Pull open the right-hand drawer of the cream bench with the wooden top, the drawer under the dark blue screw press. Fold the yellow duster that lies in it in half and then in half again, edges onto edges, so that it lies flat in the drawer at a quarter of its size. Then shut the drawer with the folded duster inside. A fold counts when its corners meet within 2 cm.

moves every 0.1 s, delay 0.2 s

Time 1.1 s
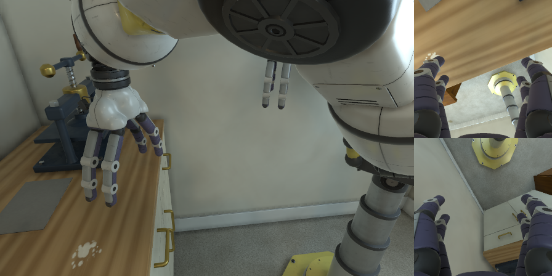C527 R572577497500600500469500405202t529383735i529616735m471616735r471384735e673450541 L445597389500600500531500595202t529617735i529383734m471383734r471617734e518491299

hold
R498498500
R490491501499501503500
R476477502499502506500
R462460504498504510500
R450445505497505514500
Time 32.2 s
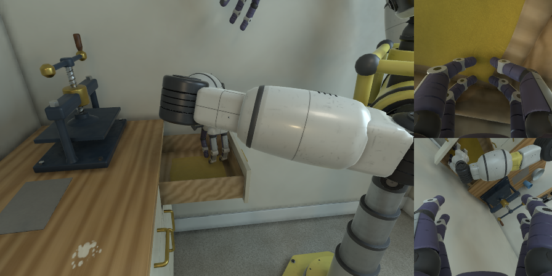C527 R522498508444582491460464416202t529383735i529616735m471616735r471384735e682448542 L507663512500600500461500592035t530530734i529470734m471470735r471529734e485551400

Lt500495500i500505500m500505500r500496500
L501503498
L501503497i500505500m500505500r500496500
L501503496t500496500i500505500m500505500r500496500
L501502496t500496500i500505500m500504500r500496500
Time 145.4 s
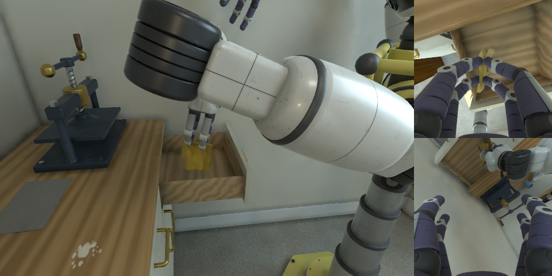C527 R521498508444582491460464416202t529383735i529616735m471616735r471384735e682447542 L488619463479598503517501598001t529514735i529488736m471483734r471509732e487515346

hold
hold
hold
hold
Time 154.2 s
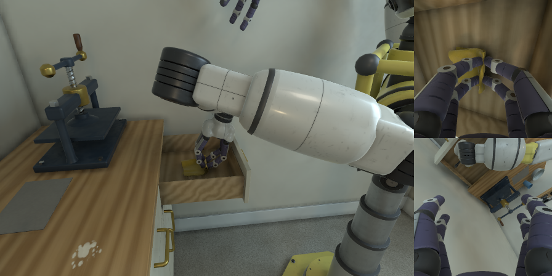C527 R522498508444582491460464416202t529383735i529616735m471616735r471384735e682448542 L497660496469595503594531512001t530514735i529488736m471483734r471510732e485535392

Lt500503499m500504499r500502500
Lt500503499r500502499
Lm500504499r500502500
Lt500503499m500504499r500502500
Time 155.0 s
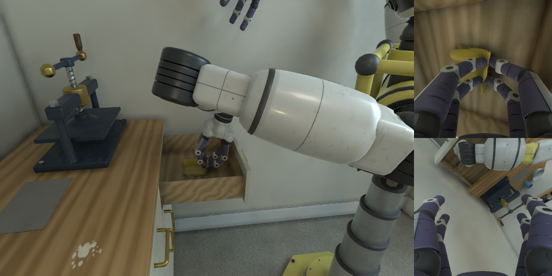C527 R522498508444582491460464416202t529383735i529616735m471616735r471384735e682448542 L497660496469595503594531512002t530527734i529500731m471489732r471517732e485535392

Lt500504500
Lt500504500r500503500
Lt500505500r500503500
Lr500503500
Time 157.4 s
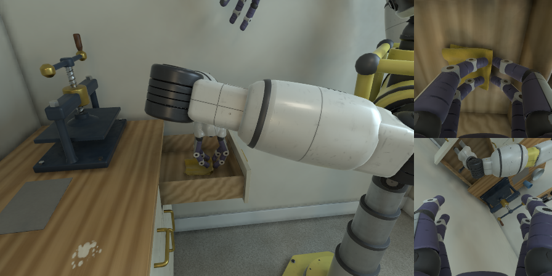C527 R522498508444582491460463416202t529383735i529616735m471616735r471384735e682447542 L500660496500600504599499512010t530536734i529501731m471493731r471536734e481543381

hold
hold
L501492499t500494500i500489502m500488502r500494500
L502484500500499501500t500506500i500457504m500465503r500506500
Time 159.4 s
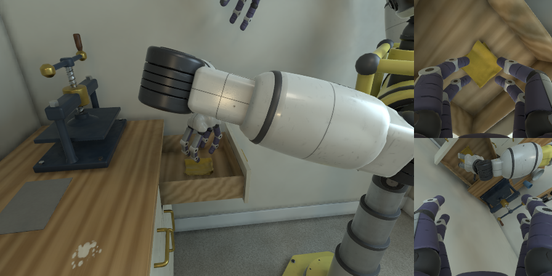C527 R522498508444582491460464416202t529383735i529616735m471616735r471384735e682447542 L487647496483598512557500582072t530549734i529452735m471451735r471549734e483531374

L477503498502483504500
L477503499502483504500
L476503499502483504500
L477503498503482504500e502497507
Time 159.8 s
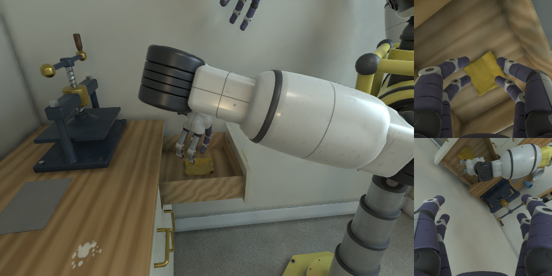C527 R522498508444582491460464416202t529383735i529616735m471616735r471384735e682447542 L477648495476597510534499594072t530549734i529452735m471451735r471549734e483531374

L479503499503484504500
L482503499502486503500
L486502499501489503500
L490501499501493502500
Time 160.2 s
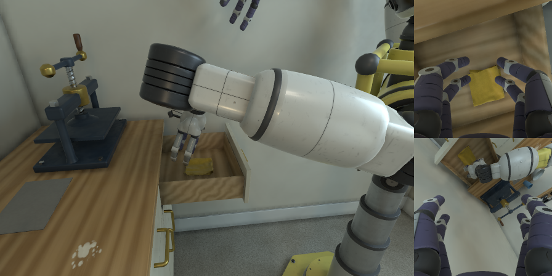C527 R522498508444582491460464416202t529383735i529616735m471616735r471384735e682447542 L468649494470595507511496599072t530549734i529452735m471451735r471549734e483531376

L496500500
L499500500500499501500
hold
hold
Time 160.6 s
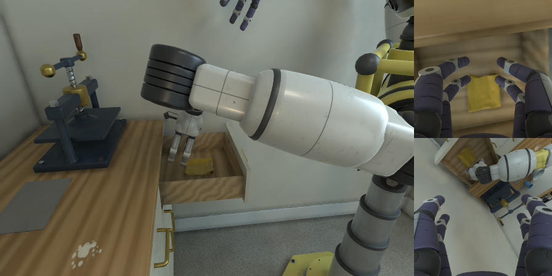C527 R521498508444582491460464416202t529383735i529616735m471616735r471384735e682447542 L465649493468595506504495600072t530549734i529452735m471451735r471549734e483531377

L500506500
L499512501499500500500
L499518502498499500500
L500519502498499500500
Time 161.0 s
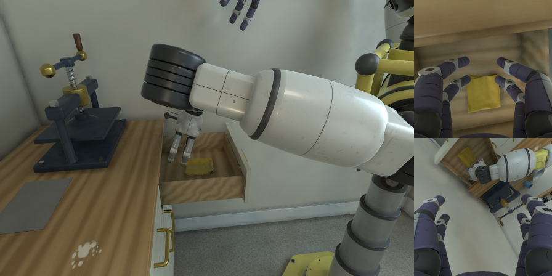C527 R522498508444582491460464416202t529383735i529616735m471616735r471384735e682447542 L465651493468594505503496600072t530549734i529452735m471451735r471549734e483533379

L500517501
L500513500
L500511500
L500509500
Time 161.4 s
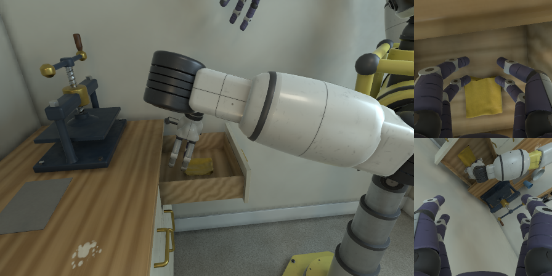C527 R522498508444582491460464416202t529383735i529616735m471616735r471384735e682447542 L464658494468595503502498600072t530549734i529452735m471451735r471549734e483536382

L500505500
hold
hold
L501503497500496500500t500506500i500494500m500493501r500506500
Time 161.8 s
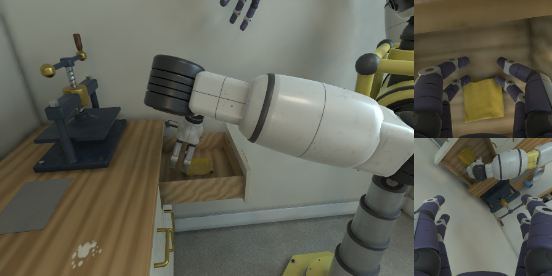C527 R522498508444582491460464416202t529383735i529616735m471616735r471384735e682447542 L465660494468595502503498600072t530549734i529452735m471451734r471549734e483537383

L503502494500492501500t500509500i500490500m500488501r500510500
L505502493500491501500m500486501r500511500e502495504
L504502493500492500500m500487501r500509500
L503502495500495500500m500489501r500506500
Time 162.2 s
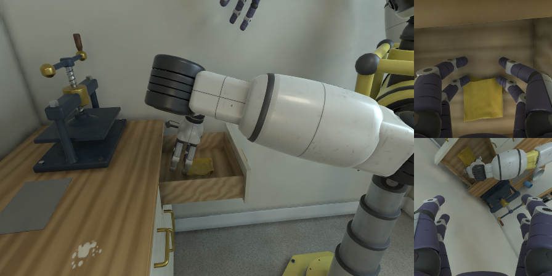C527 R522498508444582491460464416202t529383735i529616735m471616735r471384735e682447542 L466660492467594499494499600088t530557734i529444735m471446734r471557734e483536384

Lm500492500r500500501
Lr500497500
hold
Lm500497501r500497500
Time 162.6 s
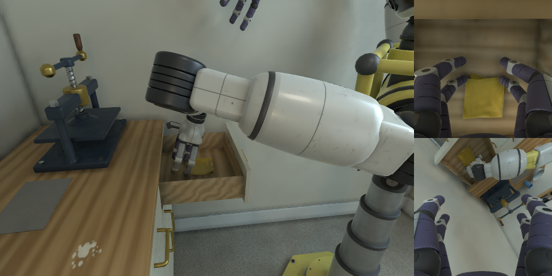C527 R522498508444582491460464416202t529383735i529616735m471616735r471384735e682447542 L466660491468595498490499599090t530558734i529442735m471438734r471559734e483536384

Lm500498501
Lm500499501r500498500
L500500500t500492500i500509500m500506501r500492500
L500493500t500488500i500512500m500511500r500488500
L499486501501502500500t500488500i500512500m500512500r500488500
L498483506501506500500t500495500i500506500m500512500r500495500
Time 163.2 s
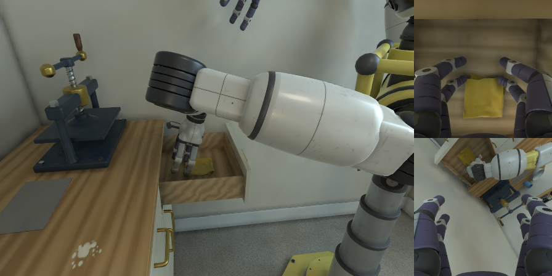C527 R521498508444582491460464416202t529383735i529616735m471616735r471384735e682447542 L466659491468595497490499599077t530551735i529448735m471443735r471552735e483535384

L496486509501509500500t500497500i500504500m500505500r500496500
L495492510500508500500t500499500m500505500
L496497507500506500500t500497499i500504499m500503499r500496499
Lt500499500i500501500m500503500r500499500
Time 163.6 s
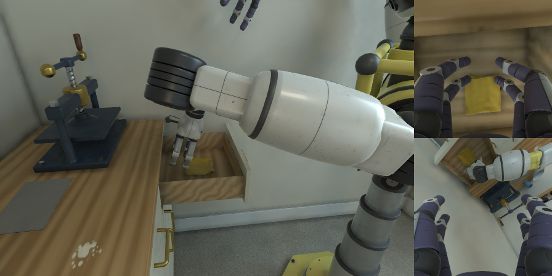C527 R522498508444582491460464416202t529383735i529616735m471616735r471384735e682447542 L465654494468595502500498600064t530544735i529455735m471453735r471545735e483533382

hold
Lt500501500i500499500
Lt500501500
L500501500
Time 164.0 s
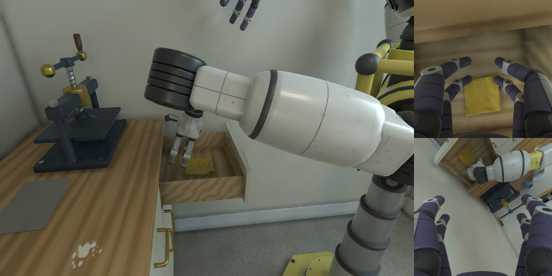C527 R522498508444582491460464416202t529383735i529616735m471616735r471384735e682447542 L464654495468595503503498600062t530544734i529456735m471455735r471544735e483534382

L500506500
L500511500500499500500
L500514500
L500513500
L500511500
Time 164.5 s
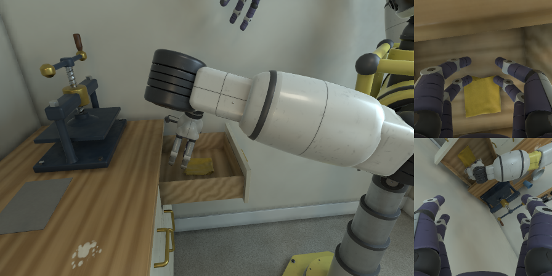C527 R522498508444582491460464416202t529383735i529616735m471616735r471384735e682447542 L464656495468595502502498600062t530544734i529456735m471456735r471544735e483536383

L500508500
L500505500
hold
hold
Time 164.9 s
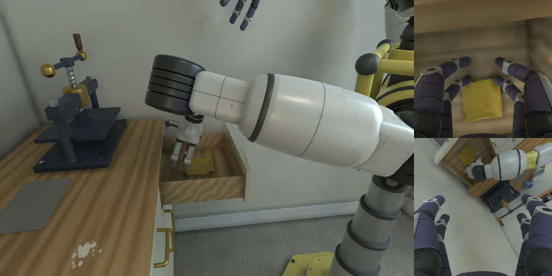C527 R522498508444582491460464416202t529383735i529616735m471616735r471384735e682447542 L464660495468595502502498600062t530544734i529456735m471456734r471544735e483537384

L502503499500497500500t500503500i500497500m500497500r500503500
L503502497500494500500t500505500i500495500m500494500r500506500
L503502496501492501500m500493500r500507500
L503502495501493501500i500497500m500493501r500506500
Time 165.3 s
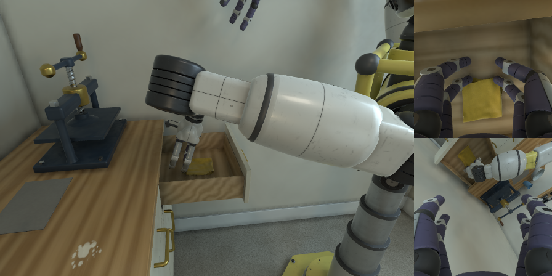C527 R522498508444582491460464416202t529383735i529616735m471616735r471384735e682447542 L465660494468595500496499600069t530548734i529453735m471454734r471547734e483537385

L502502496500496500500m500494501r500504500
Lm500494501
Lr500499500
Lm500494501
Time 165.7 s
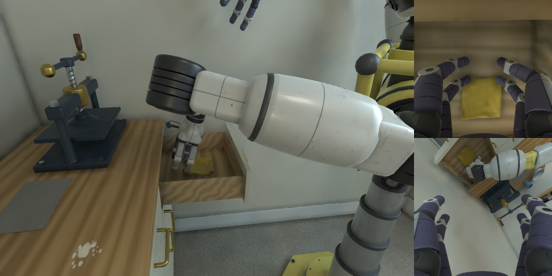C527 R522498508444582491460464416202t529383735i529616735m471616735r471384735e682447542 L465660493468595499491498600072t530549734i529451735m471452734r471551734e483537385

Lm500494502r500498500
hold
L501502499500499501500t500505500i500495500m500490502r500504500
L502503498500497501500m500489501e502496504
L503503496500494500500m500489501
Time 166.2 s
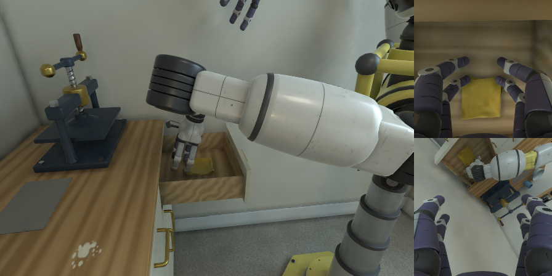C527 R522498508444582491460464416202t529383735i529616735m471616735r471384735e682447542 L466660493467595498490498599077t530552734i529449735m471449734r471551734e483537385

L504503495500493500500m500490501
L504503496500494500500m500492501
L503502497
hold
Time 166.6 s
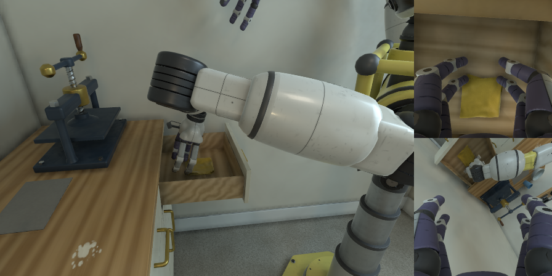C527 R522498508444582491460464416202t529383735i529616735m471616735r471384735e682448542 L467660492468595495481499598082t530554734i529447735m471443734r471554734e484536387

Lm500496501
Lm500497501
L502503500m500498501
L508503500m500499501
L515503501
L521503502501501500500m500500501
